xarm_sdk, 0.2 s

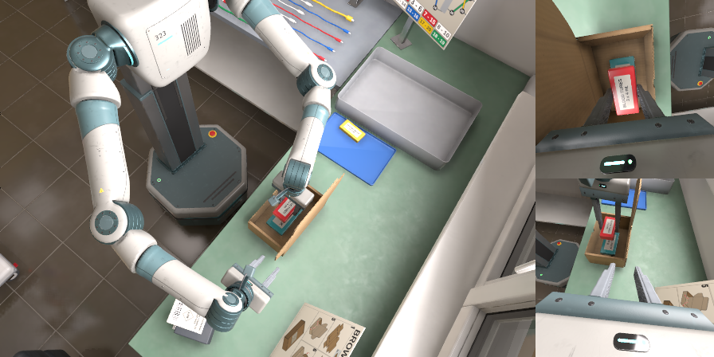R 742 -268 1031, -6 68 -73, 100 7 -1, 45. L 646 -52 931, 0 0 -100, -100 -5 0, 55. Base. Camera 851 -450 2123, -25 32 -91, 74 67 4
right.set_servo_cartesian([741.8, -268.3, 1031.3, -179.0, -42.8, 93.4])
right.set_gripper_position(296)
left.set_servo_cartesian([645.6, -52.2, 931.4, 179.9, 0.1, -87.2])
left.set_gripper_position(363)
base.move(0.0, 0.0, 0.0)

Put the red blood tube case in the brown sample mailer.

right.set_servo_cartesian([741.9, -268.7, 1031.2, -179.0, -42.8, 93.4])
left.set_servo_cartesian([646.2, -51.8, 916.3, 180.0, 0.0, -87.2])
left.set_gripper_position(350)
base.move(0.0, 0.1, 0.0)
